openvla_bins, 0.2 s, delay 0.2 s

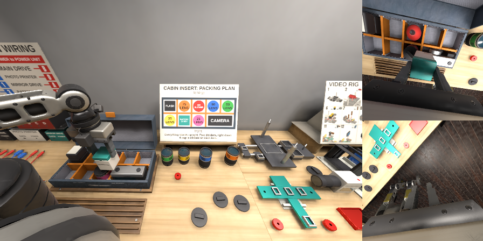R 450 207 114, 0 83 56, 85 30 -43, 22. L -272 115 426, 0 82 57, 100 3 -5, 54. Base. Head 31 34. Camera 507, 0 -82 -57

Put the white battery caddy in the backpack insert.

128 128 128 128 128 128 52 96 130 130 128 126 126 101 128 128 128 128 128
